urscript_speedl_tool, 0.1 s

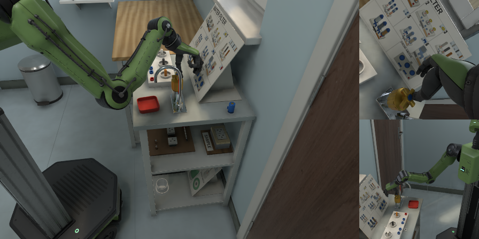R 45 542 856, 12 97 -20, 89 -1 46, 52, tips 11 9 124, 24 77 125, 6 77 125, -10 40 67. Base. Camera 664, 1 68 73, 100 -1 0

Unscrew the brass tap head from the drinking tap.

speedl(in_tool([0.108, -0.046, -0.027, -0.03, 0.03, -0.38]), a=5)
rq_move(139)
set_thumb([0.006, 0.012, -0.002])
set_index([0.000, 0.000, 0.000])
set_middle([0.000, 0.000, 0.000])
set_ring([0.000, 0.000, 0.000])
set_base([0.000, 0.000, 0.00])
